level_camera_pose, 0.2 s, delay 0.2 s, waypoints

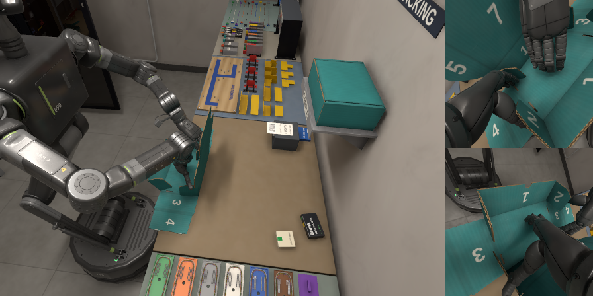R -126 850 630, 25 91 -32, -37 39 84, 96, tips 15 -37 106, 21 130 107, 4 130 108, -13 131 105, -30 124 85. L -124 856 813, -4 100 1, -87 -4 48, 96, tips 14 10 123, 21 -103 125, 4 -103 126, -12 -104 121, -28 -102 103. Base. Camera 1733, 2 72 69, 100 -2 0
R469712408525591468463539584096t500500500i500500500m500500500r500500500l500500500 L469714453496600501413496548096t500500500i500500500m500500500r500500500l500500500 B500500500

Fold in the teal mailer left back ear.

R468714408525591466463541583096t501502502m500505499 L469715447494600502406494533096t500500501i500501500 B501500500
